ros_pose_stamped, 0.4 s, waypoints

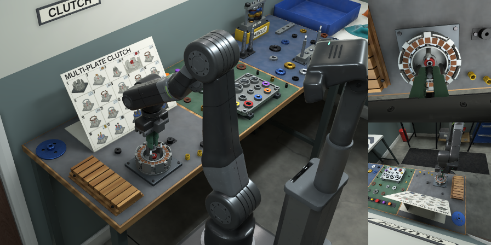R 439 -48 965, 0 0 -100, 2 -100 0, 10. Base. Camera -395 713 1945, 53 -58 -62, -73 -69 2
pose: {position: {x: 0.4392, y: -0.0480, z: 0.9649}, orientation: {x: 1.000, y: 0.009, z: -0.002, w: 0.001}}
gripper: {position: 0.0103}
base: {forward: 0.0000, left: 0.0000, turn_left: 0.000}

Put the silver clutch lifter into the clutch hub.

pose: {position: {x: 0.4401, y: -0.0480, z: 0.9468}, orientation: {x: 1.000, y: 0.009, z: -0.003, w: 0.001}}
gripper: {position: 0.0000}
base: {forward: 0.0000, left: -0.0001, turn_left: 0.000}
